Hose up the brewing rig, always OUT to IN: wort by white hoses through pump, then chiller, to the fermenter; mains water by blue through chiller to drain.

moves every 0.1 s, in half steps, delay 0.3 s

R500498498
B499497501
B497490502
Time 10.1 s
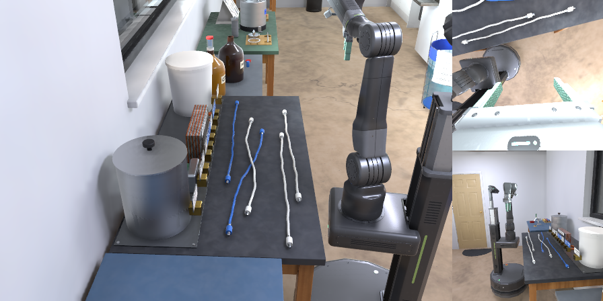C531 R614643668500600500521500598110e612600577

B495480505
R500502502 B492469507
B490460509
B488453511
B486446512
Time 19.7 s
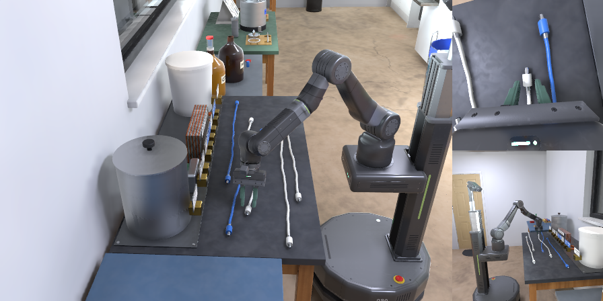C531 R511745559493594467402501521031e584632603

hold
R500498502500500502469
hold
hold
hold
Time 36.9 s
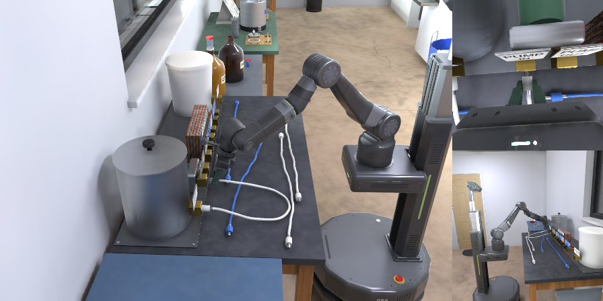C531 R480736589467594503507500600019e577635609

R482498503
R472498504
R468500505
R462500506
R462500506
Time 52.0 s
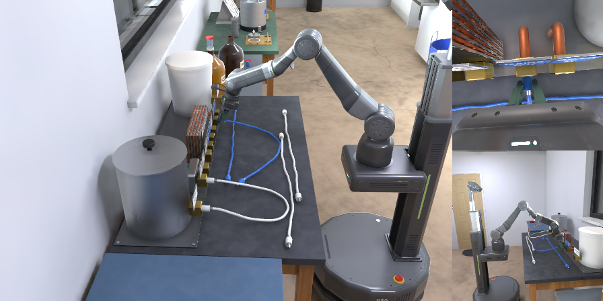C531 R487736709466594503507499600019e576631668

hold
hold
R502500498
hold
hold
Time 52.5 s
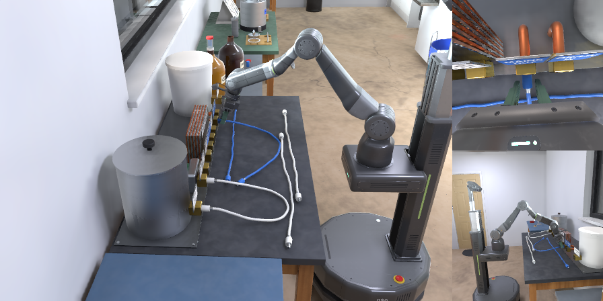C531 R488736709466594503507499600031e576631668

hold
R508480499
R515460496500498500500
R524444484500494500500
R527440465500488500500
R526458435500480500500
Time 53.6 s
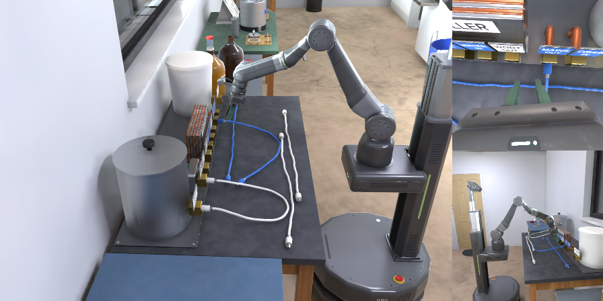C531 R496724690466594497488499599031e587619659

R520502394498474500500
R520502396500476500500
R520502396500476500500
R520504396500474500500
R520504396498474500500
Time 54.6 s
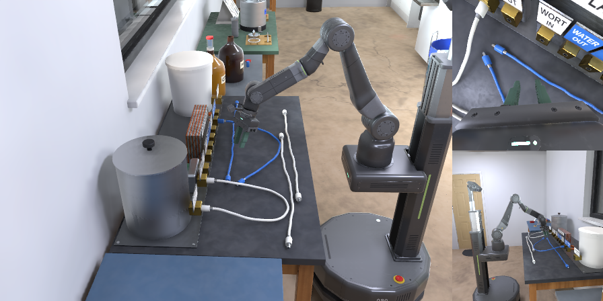C531 R506726632472594481443499582031e596613637

R508530412500476500500
R503542429500478500500
R499544454498484500500
R496536476498490500500
R496522490
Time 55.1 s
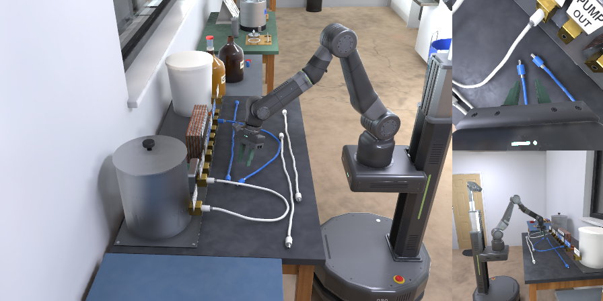C531 R509734606477594476426499567031e592617626

R500508498
hold
R502498502
hold
hold
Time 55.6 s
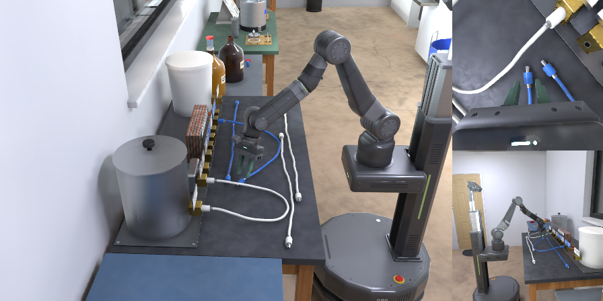C531 R508739603478594474423500564031e588620624

hold
hold
R501498504
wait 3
R500510500
R498524498
R495530495
R495530493
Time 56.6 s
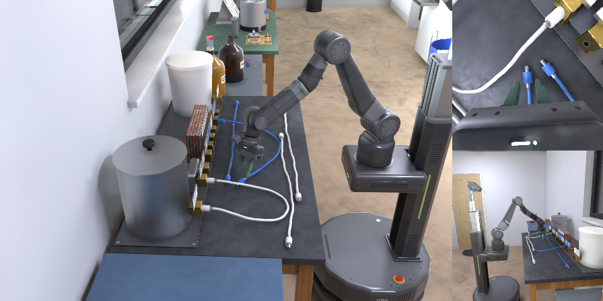C531 R508739603478594474423500564031e588620624

R495522495
R498514498
hold
hold
R502498500500498500469
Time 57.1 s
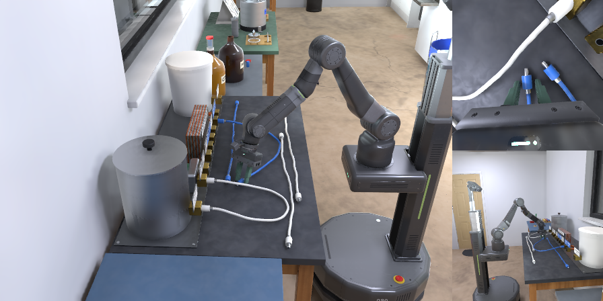C531 R506747602478594474423500564031e583624622

hold
hold
hold
hold
hold
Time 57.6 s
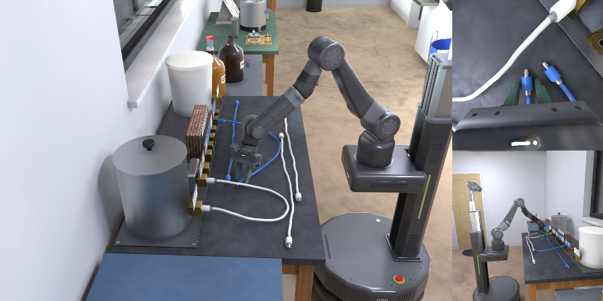C531 R506747601479594474423500563027e583625622

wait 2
R510482500500502500500
R520462501500506500500
R530440499500514502500
R536424498500520500500
R539412504500524500500
R532410513500526500500
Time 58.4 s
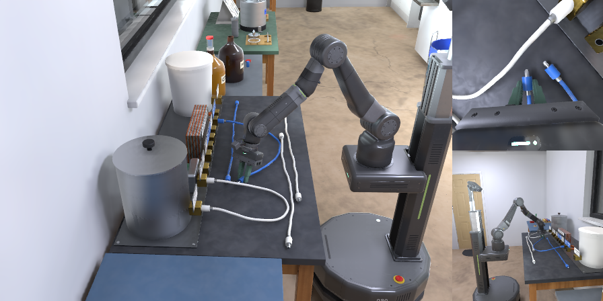C531 R509742601478594475425500566019e590619623

R499424535500528500500
R463448561500528500500
R441476576500528500500
R438496585500528500500
R448502593500528500500
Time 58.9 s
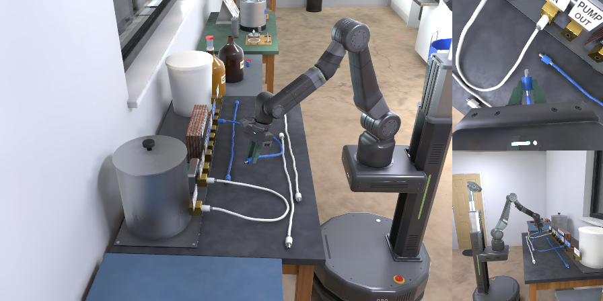C531 R514720606472594481443499582019e603610629

R463504601500528500500
R478502605500528502500
R486502605500528502500
R495504608502528500500
R497506608502528500500
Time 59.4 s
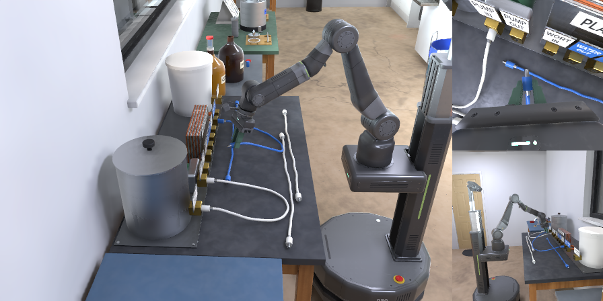C531 R500720631468594488467500594019e596614636

R494518602500528500500
R488532591500526500500
R480550564502524500500
R477558536502520500500
R480548515500514502500
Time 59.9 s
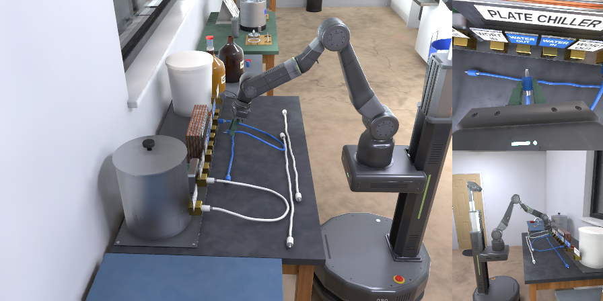C531 R497723660466594497493501600019e590616646

R488532504500508502500
R496516499
R498506498
R500502500
hold
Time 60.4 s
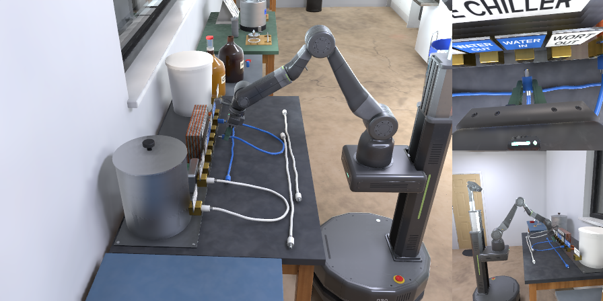C531 R492736668466594502507500600019e581623647

hold
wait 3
R502498498
hold
hold
hold
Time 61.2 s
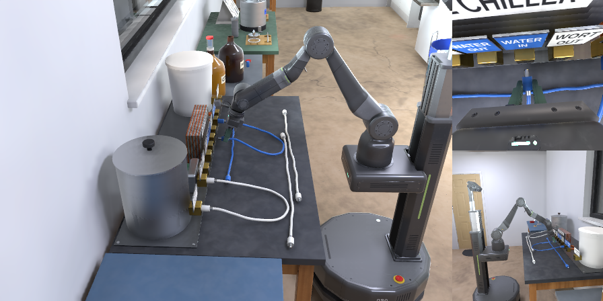C531 R491736667466594502507500600019e581623647

R492498501500500498500
R484498501500502498500
R482498501
R484498501
R484498502
R488498502
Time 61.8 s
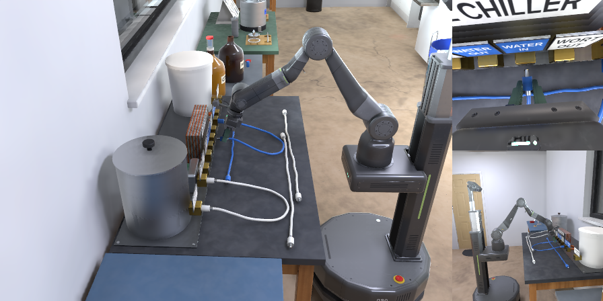C531 R489736667467594503508500600019e579625647

R492498499
hold
R494498501
hold
R494498501
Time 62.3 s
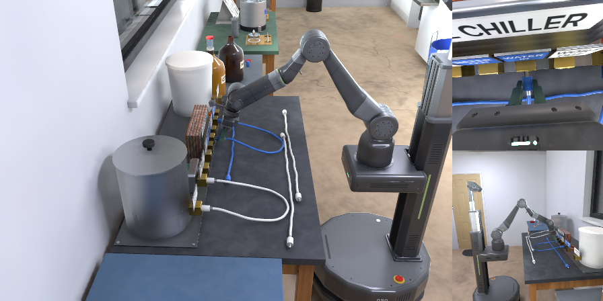C531 R486736668468595503508500600019e577626647

R486498500
R476498502
R468498503
R462498502
hold
hold
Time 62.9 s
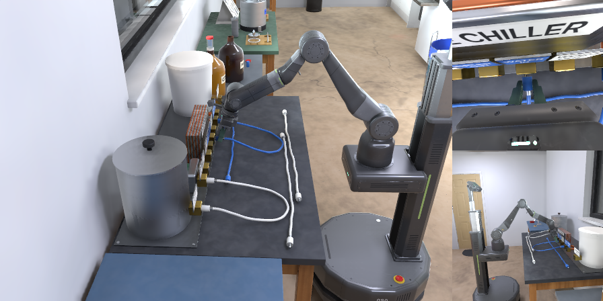C531 R485736668469595502508500600019e576628648

R484500501
R494500501
R502498500
R506498499
hold
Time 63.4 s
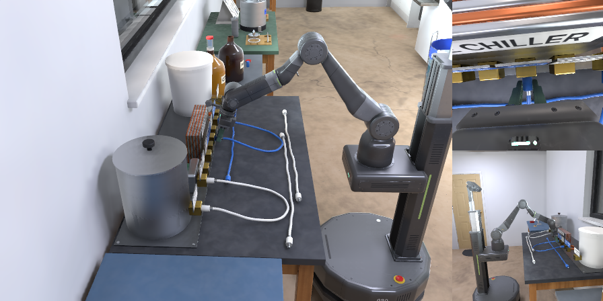C531 R484736668469595503508500600019e576628648

hold
R506498499500500500512
hold
hold
hold
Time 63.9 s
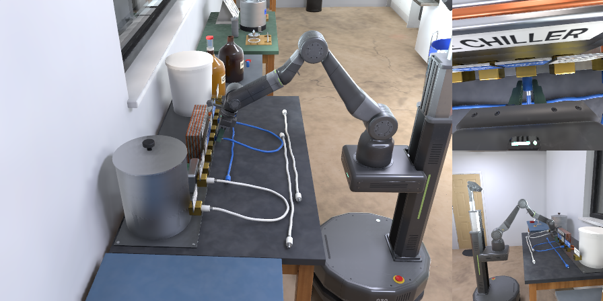C531 R484736668467594503508500600019e576627647

hold
R500498500
hold
hold
hold
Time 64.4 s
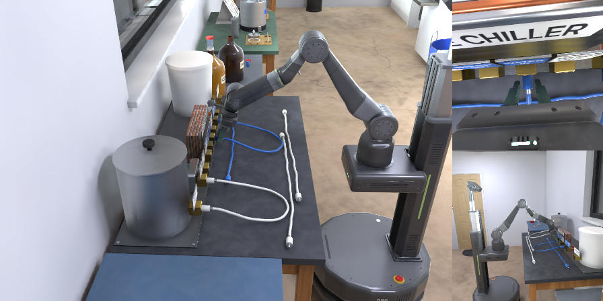C531 R484736668467594503508500600031e577627647

R508480499
R516460498500498500500
R519450493500488500500
R520452485500478500500
R515462469500470500500
R511476456500464500500
R508492448500462500500
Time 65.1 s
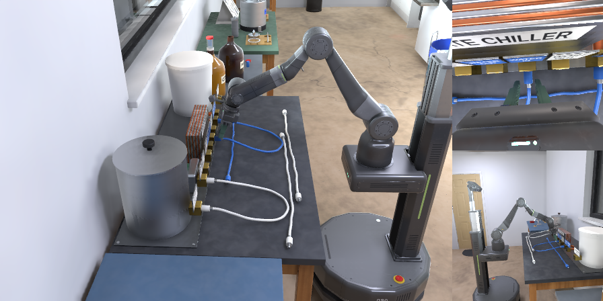C531 R487728667467594501502500600031e583622647

R506498446500462500500
R505502444500462500500
R506502446498462500500
R506502446498462500500
R505502444500462500500
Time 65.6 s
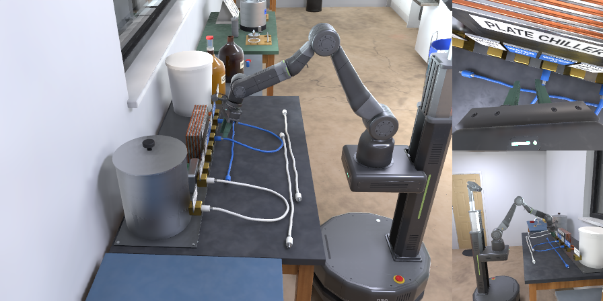C531 R489724654469594490468499595031e585620644

R505502444500464500500
R506502446500464500500
R506504448500462500500
R506504448498462500500
R506504446498462500500
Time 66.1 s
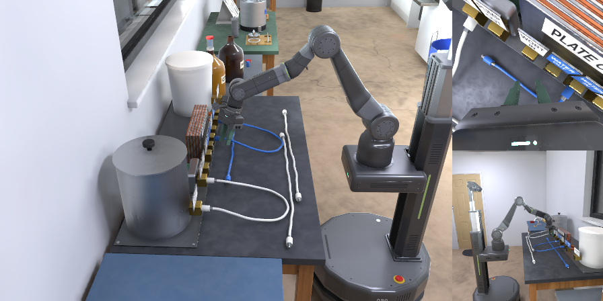C531 R491725639474594479437500577031e584621640

R506506446498462500500
R506510448500462500500
R508514450500464500500
R507518452500464500500
R505524457498462500500
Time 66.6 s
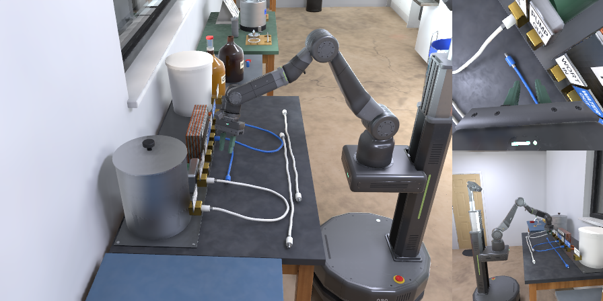C531 R492727624483594471413500549031e581624635

R504530463498464500500
R504530471500468500500
R504530477500476500500
R504526485498484502500
R503516493
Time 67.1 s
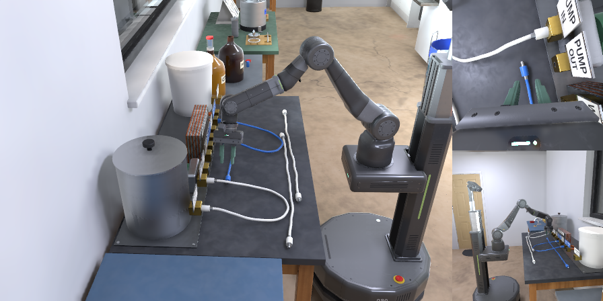C531 R493734612495594467401500517031e575630631

R502506498
hold
hold
hold
R502510500
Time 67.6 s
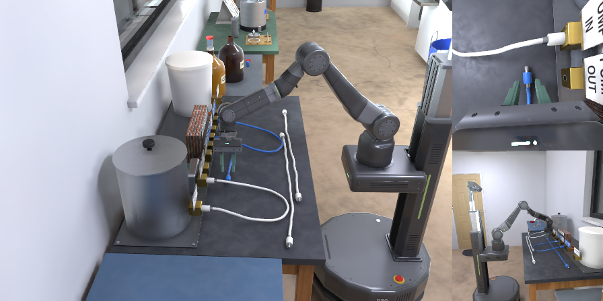C531 R493739609497594466400499507031e573632629

R503524495500502500500
R503532491
R502530489
R501522492
R501512496
hold
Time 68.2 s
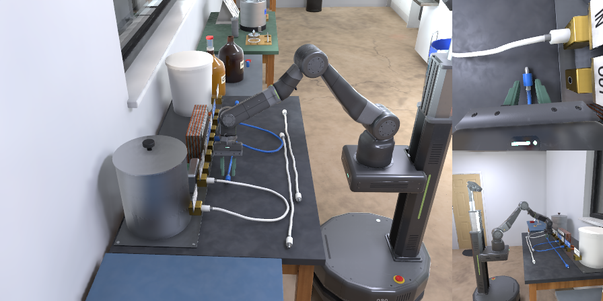C531 R494745608497594466400500508031e571635628

hold
R502498500500500500469
hold
hold
R500498502
hold
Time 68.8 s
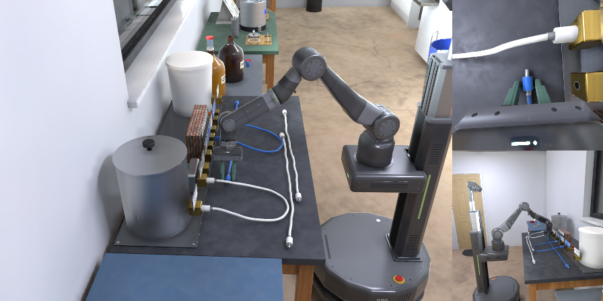C531 R494747607497594466400500508030e570636628

hold
hold
R502484502500504500500
R502468502500508500500
R500460502500516500500
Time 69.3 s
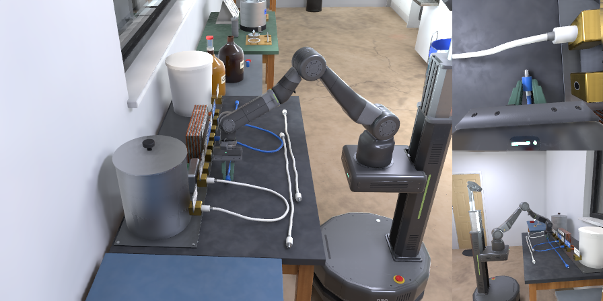C531 R493747607497594466400500508019e570636628

R501462504500526500500
R500460510500534500500
R501458516500536500500
R502460524500536500500
R503464530500536500500
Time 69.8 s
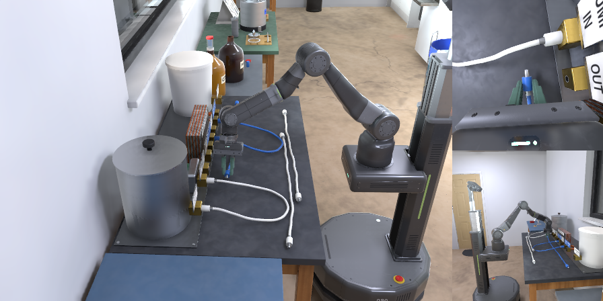C531 R493739607492594467403500523019e576630629

R502472536500536500500
R505478542500536500500
R505484544500536500500
R505488546502536500500
R505492546502536500500
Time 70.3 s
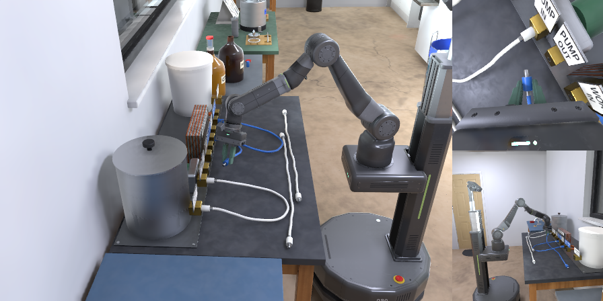C531 R493730615481594471417500555019e583623632

R505494546500536502500
R506496548500536502500
R506494548500536500500
R506496548500536500500
R506498548500536500500
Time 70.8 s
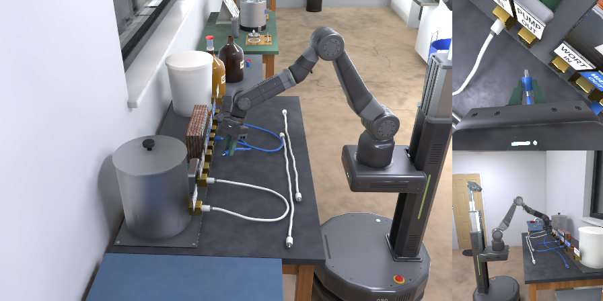C531 R494728628472594480440500580019e587619635

R504498548500536500500
R501502546502536500500
R497510543502536500500
R492516540500536500500
R489522532500534500500
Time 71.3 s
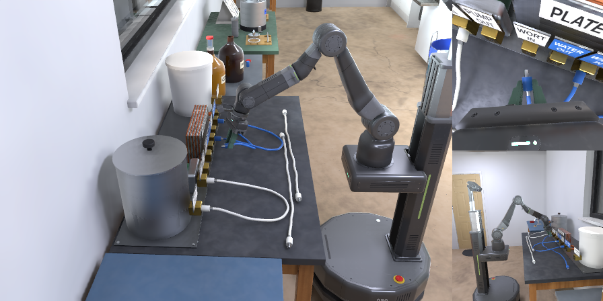C531 R495727641467594490472500596019e589618638

R485526523500532502500
R486526512500524502500
R489522506500514500500
R492514503500506500500
hold
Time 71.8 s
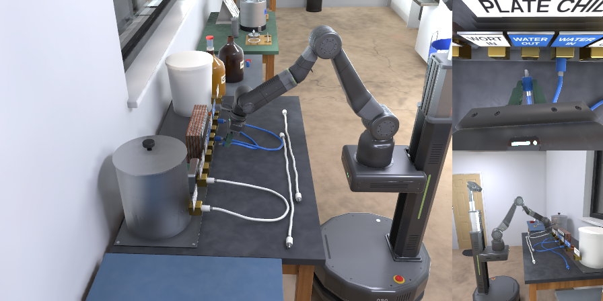C531 R491733649465594501503500600019e583622639

R500500502
hold
hold
hold
hold
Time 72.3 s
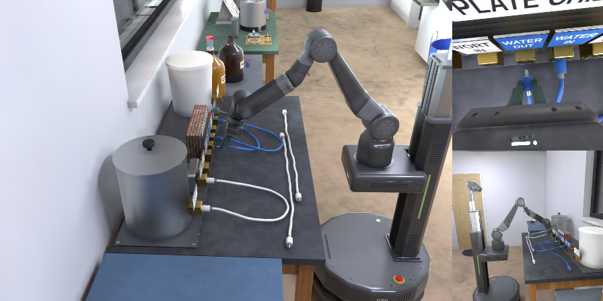C531 R490736650465594503508500600019e581623639

hold
hold
R494498499500502500500
R484498501
R482498501
R484498502500502500500
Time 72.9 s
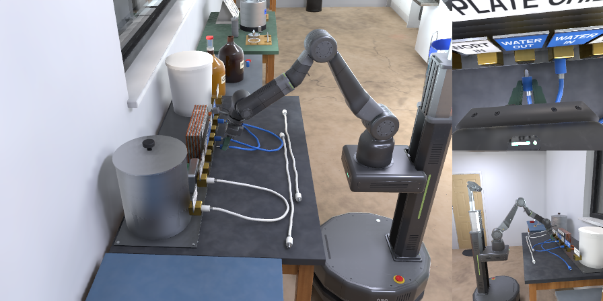C531 R489736650466594503508500600019e581624639

R486498502
R488498502
R492498501
hold
hold
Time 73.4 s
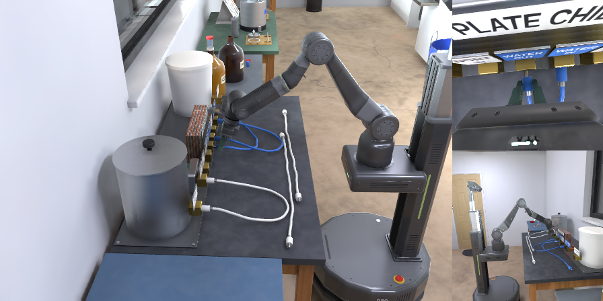C531 R485736650466594503509500600019e578626639

hold
R486498500
R476498502
R472498502
R466500503
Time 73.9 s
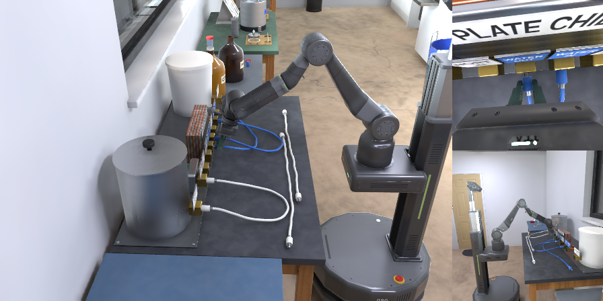C531 R484736650467594503509500600019e577627639

R470500503
R474498502
R484498501
R496498501
R502498500
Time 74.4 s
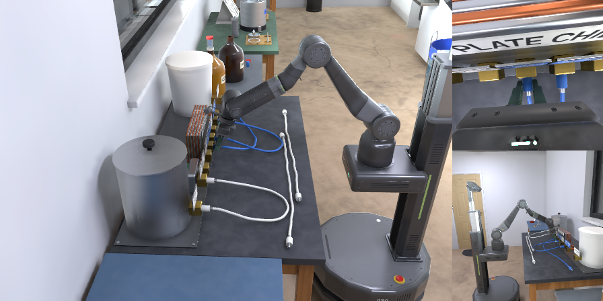C531 R482736650469595503509500600019e575629639

R504498499
R504498499
hold
hold
R504498499500500502512
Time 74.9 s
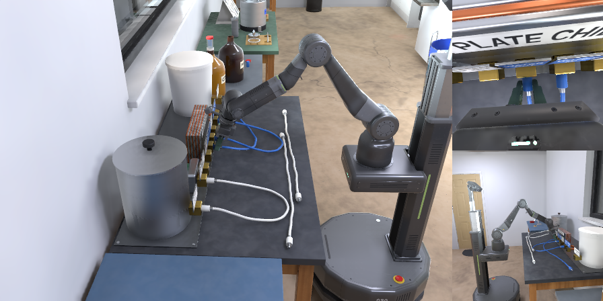C531 R482736650467594503509500600019e576627639

hold
hold
hold
hold
hold
hold
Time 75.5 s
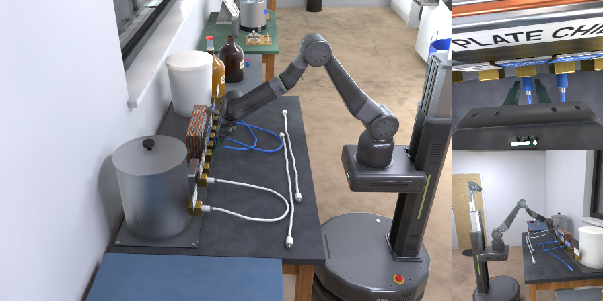C531 R483736650466594503509500600031e577627638

R508480501
R516460501
R525442514500508500500
R528440534500518500500
R527458567498526500500
R521484596498530500500
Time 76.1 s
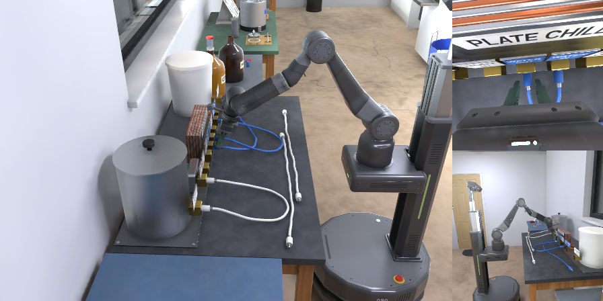C531 R486729651466594504511500599031e582623639

R517500609500532500500
R515502609500532500500
R517500607500532500500
R517500609500532500500
R517502609500532500500
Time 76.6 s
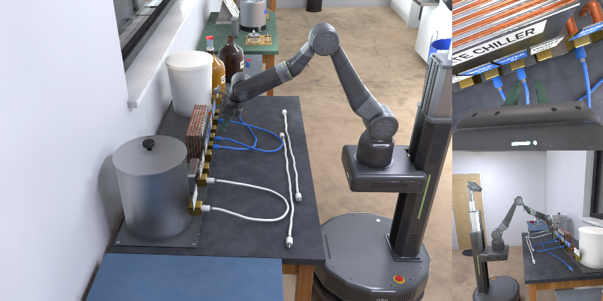C531 R491724676468594512538501592031e585620648

R517502607500532500500
R517502607500532500500
R519502606500532502500
R517502607500532502500
R517500607500532500500
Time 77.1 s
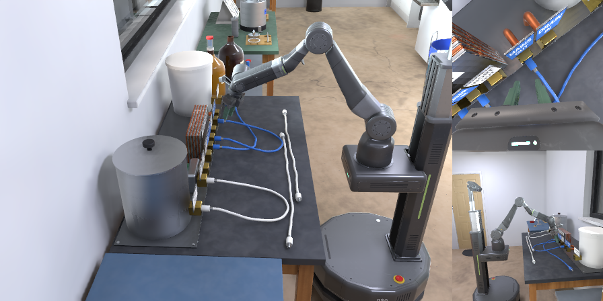C531 R495725706473594521565502576031e583623660

R517502607500532500500
R518500604502532500500
R518500604502532502500
R517500605500530502500
R519502606500530500500
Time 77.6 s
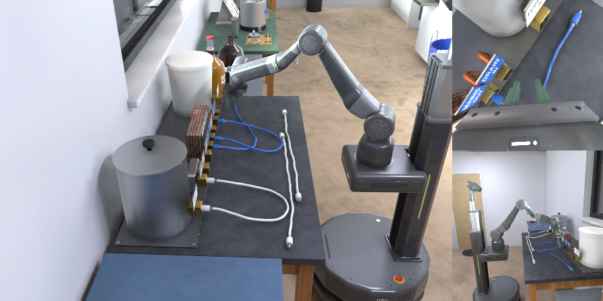C531 R499726736480594528585502553031e580630674

R518502604500532500500
R516506603502532502500
R516514601502532502500
R514530589500530500500
R510542573500526500500
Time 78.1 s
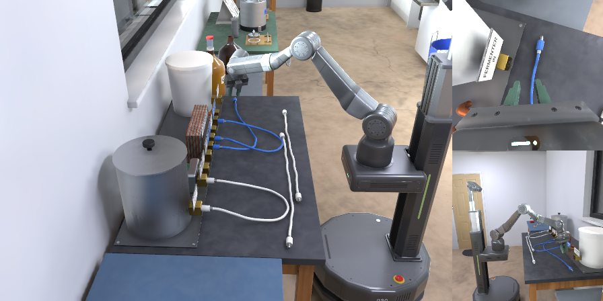C531 R503727765488594532597503526031e576642689

R506542548502520502500
R504536528502512502500
R502520510
R500508502500502500500
hold
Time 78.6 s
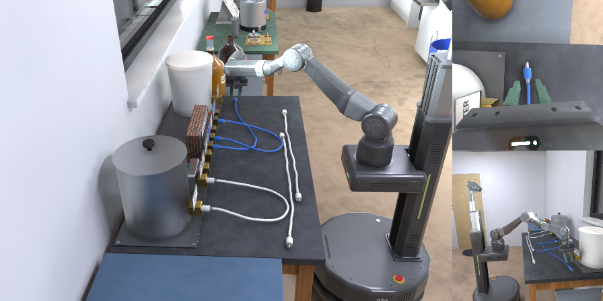C531 R505737783495594534600504504031e571658700

hold
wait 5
R501508504501500504500
R500520510501500506500
R500530512
R500530512500500502500
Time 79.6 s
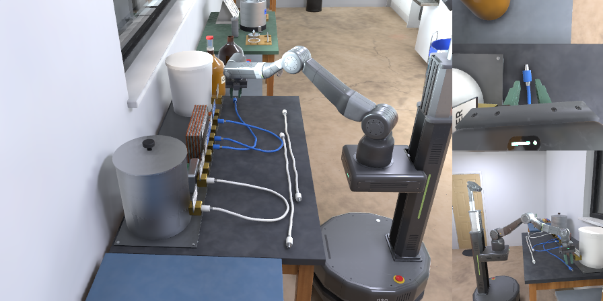C531 R505739784495594534600504503031e570659701

R500524510
R501512506500500502500
hold
R502500498
R502498498500500500469
